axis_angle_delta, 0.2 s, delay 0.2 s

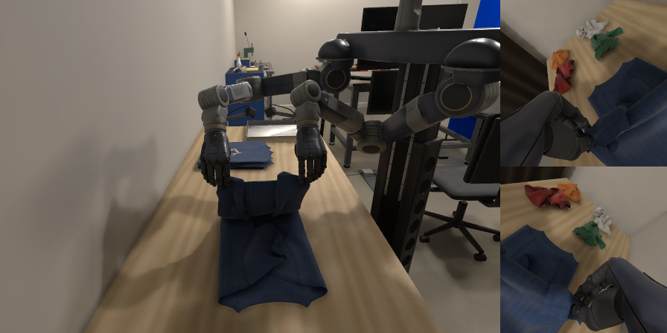R 584 -111 200, 0 0 -100, 46 89 0, 3, tips 15 33 125, 21 51 126, 4 50 126, -13 47 122, -27 49 109. L 394 -4 199, 0 0 -100, -55 -83 0, 1, tips 15 -36 125, 20 -53 126, 3 -51 126, -12 -47 122, -27 -49 109. Base. Camera 891 530 570, -47 -78 -42, -84 53 -3

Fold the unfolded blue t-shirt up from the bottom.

right position: -0.1 0.0 0.0; gripper: 0.0; thumb: 0.1 1.3 -0.4; index: -0.1 -0.7 -0.2; middle: 0.0 -0.5 -0.2; ring: 0.0 0.0 0.0; little: 0.0 0.1 0.0
left position: -0.1 0.0 0.0; gripper: 0.0; thumb: 0.1 -1.5 -0.5; index: 0.0 0.7 -0.3; middle: 0.1 0.5 -0.2; ring: 0.0 -0.1 0.0; little: 0.0 0.0 0.0
base: 2.0 3.8 0.0
